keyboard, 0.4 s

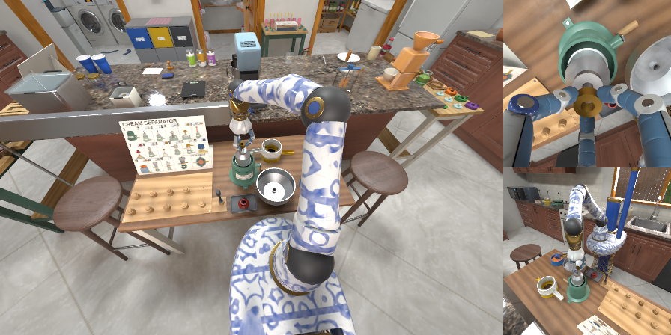R -45 561 542, 0 100 -1, 56 -1 -83, 25, tips 0 -19 147, 18 10 146, -19 11 147. Base. Head -6 54. Camera 800, 0 81 59, 100 0 0

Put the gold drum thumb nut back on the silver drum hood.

> f9 x15
